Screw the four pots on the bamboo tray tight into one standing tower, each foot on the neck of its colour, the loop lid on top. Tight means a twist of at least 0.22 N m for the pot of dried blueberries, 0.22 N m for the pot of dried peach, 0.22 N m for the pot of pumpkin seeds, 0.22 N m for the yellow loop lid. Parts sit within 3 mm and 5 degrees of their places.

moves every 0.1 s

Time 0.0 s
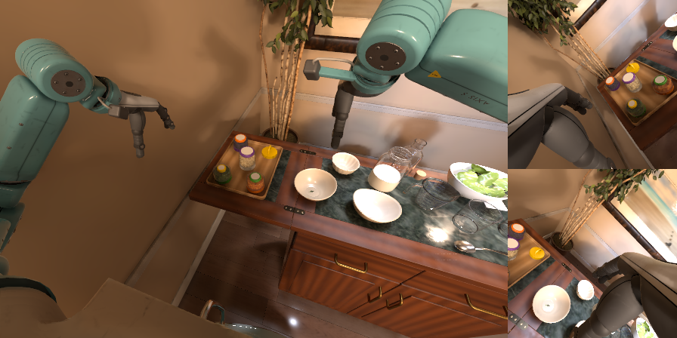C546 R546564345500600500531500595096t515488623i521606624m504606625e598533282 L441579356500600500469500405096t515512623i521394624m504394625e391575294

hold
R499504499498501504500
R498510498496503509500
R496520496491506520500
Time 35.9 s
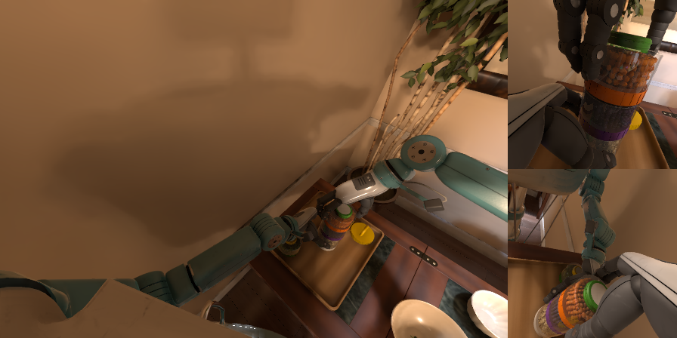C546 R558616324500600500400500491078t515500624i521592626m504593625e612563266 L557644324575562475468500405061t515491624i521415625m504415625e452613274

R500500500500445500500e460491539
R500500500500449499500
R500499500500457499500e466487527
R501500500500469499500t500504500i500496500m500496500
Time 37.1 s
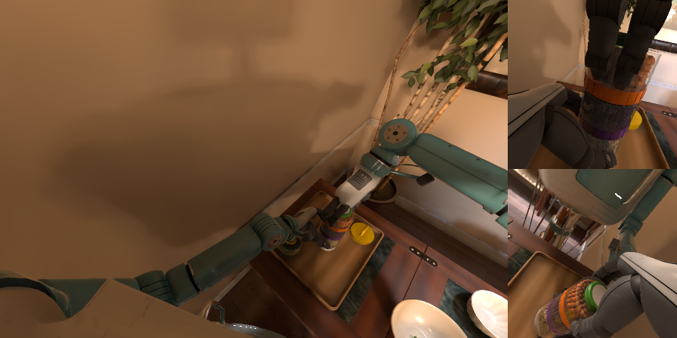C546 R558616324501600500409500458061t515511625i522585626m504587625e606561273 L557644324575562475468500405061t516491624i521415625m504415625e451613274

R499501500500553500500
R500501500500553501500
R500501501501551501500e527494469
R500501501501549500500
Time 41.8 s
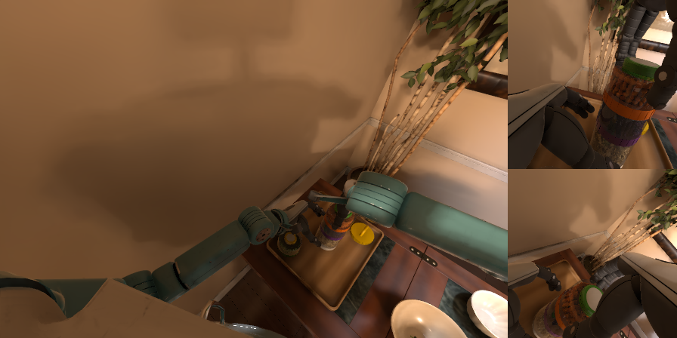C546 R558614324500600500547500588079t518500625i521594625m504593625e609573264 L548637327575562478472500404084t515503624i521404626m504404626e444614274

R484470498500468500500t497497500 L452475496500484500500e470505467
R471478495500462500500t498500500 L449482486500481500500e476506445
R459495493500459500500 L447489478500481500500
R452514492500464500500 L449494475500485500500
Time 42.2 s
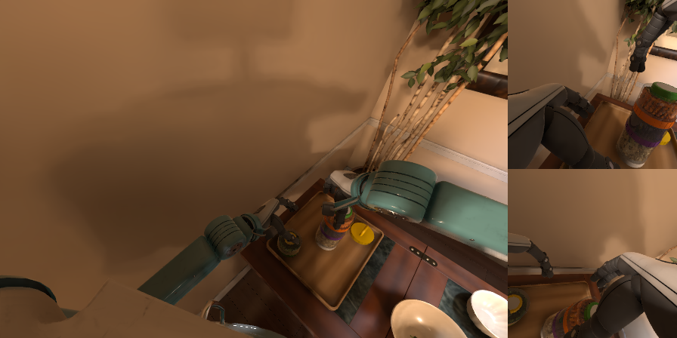C546 R547606323500600500498500600084t515497625i521596625m504596625e612567264 L527629323579562496495500400084t515503624i521404626m504404626e432615255

R450525492500473500500 L451496477500492500500
R458538493500484501500 L461496482
R470548496e481525502 L472497487
R485546497e487522497 L486499492
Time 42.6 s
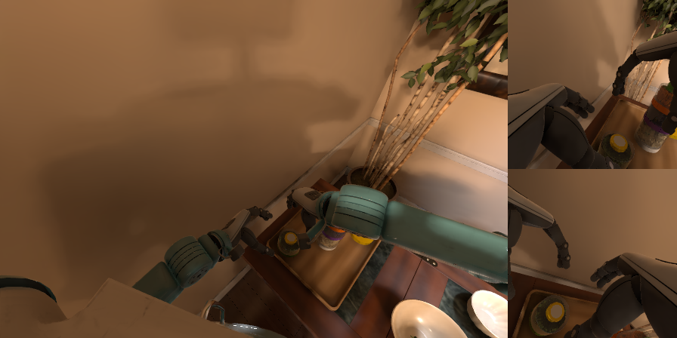C546 R530620320500600500471500596084t515497625i521596625m504596625e605575267 L511627316579562502502500400084t515503624i521404626m504404626e420610242

R495535499e492516495 L495500496
R499521500
hold
hold
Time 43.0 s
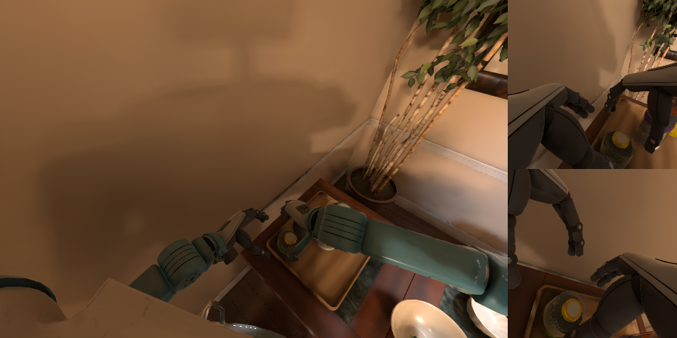C546 R528630320500600500471500596084t515497625i521596625m504596625e602580265 L509626315579562502502500400084t515503624i521404626m504404626e418609241

hold
R501500499
R501503499
R500512500
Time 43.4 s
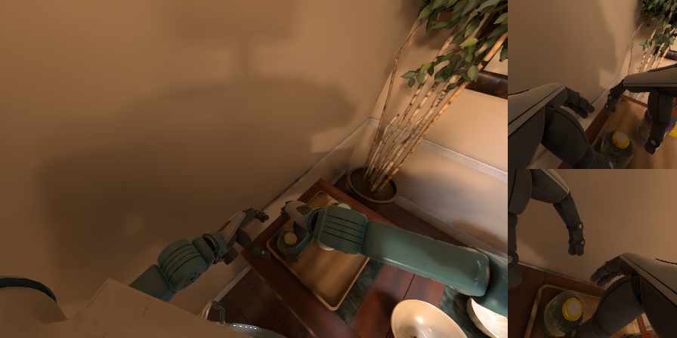C546 R528631319500600500472500596084t515497625i521596625m504596625e603580265 L509627315579562502502500400084t515503624i521404626m504404626e418609241

R499522500
R499530500
R500531500t500503500i500496500m500496500
R501526500t500508500i500491500m500491500
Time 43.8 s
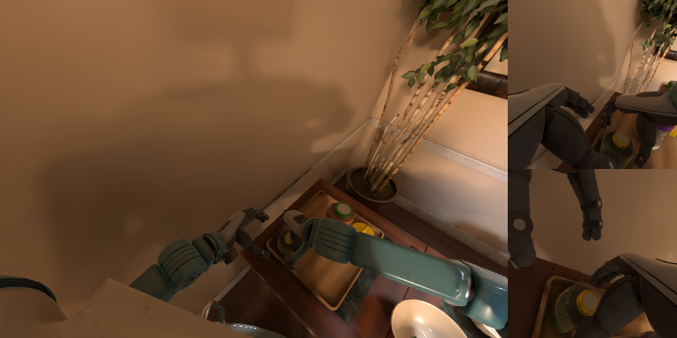C546 R528643319500600500472500596080t515499625i521594625m504594625e600585262 L509627315579562502502500400084t515503624i521404626m504404626e418609241

R500518500t500511500i500488500m500488500
R500509500t500510500i501488500m500488500
Rt500510500i501495500m500495500
Rt500497500i500501500m500495500
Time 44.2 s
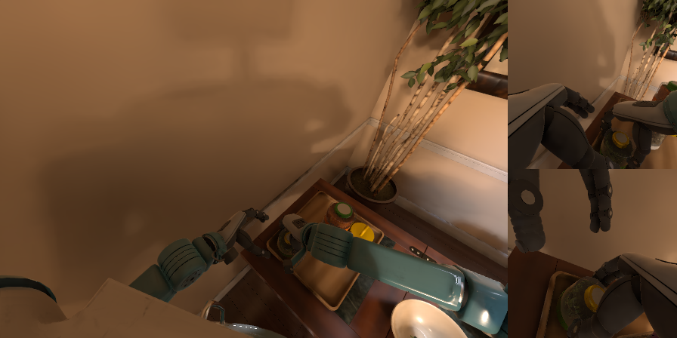C546 R528646319500600500472500596063t515507625i521585625m504584626e600587261 L509626315579562502502500400084t515503624i521404626m504404626e418609241

Rt500507500i499495500m500498500
Rt501520499i499486499m500493499
R500493500t502533495i500479497m500491498
R500483500t502533495m500490498e504490506
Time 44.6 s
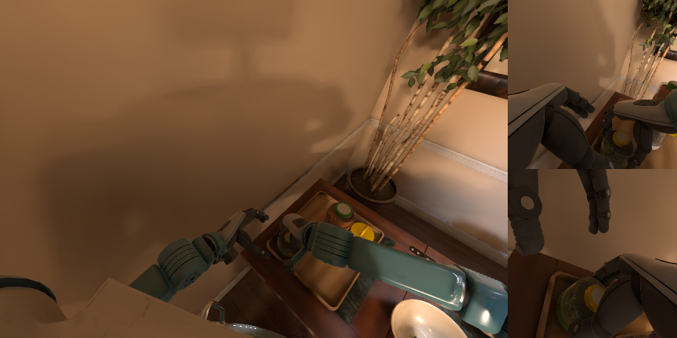C546 R528644319500600500472500596060t515508625i521584625m504583625e600587261 L509627315579562502502500400084t515503624i521404626m504404626e418609241

R500467500t502533494i500478497m501488497
R500452500i499478497
R500441500
R500437500500499499500e506471516
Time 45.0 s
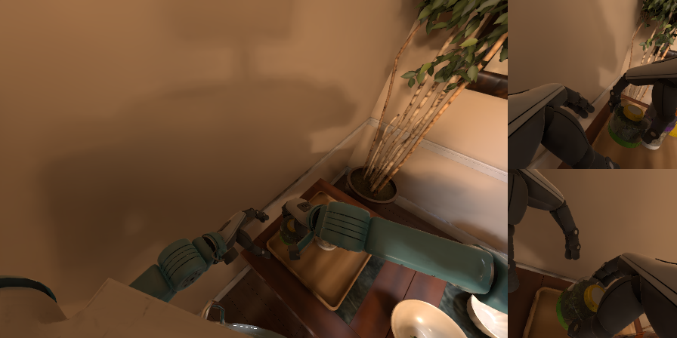C546 R528624319500600500472500596060t516508625i521583625m504582625e603579265 L509627315579562502502500400084t515503624i521404626m504404626e418609241

R500439500500490499500e510465515
R501444501500476500500t502530495i499480497m500489498
R504456501499463500500t501529495m500490498 L506501503500502500500
R508466501499455500500t501528496i499481498 L515503507500505500500
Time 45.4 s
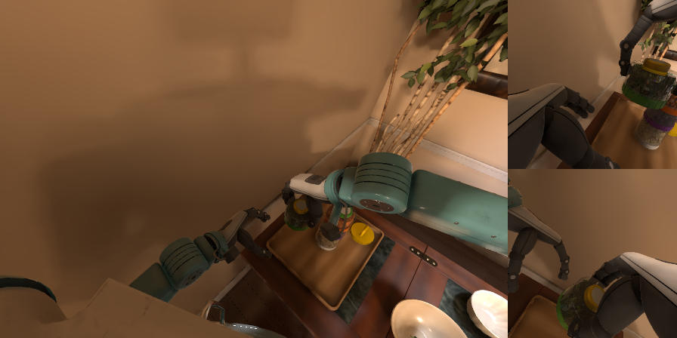C546 R529603319501600500438501578060t515508624i521583625m504582625e609564269 L511627316579562501500500400084t515503624i521404626m504404626e418610242

R512474503499452500500e514469498 L527505513500510500500
R516479506500452501500t502527497i499482498e508477500 L538507518500514500500
R520483507500452501500t502526497m500491499 L545507521500516500500
R523488506500451501500i500483498 L550508522500518500500
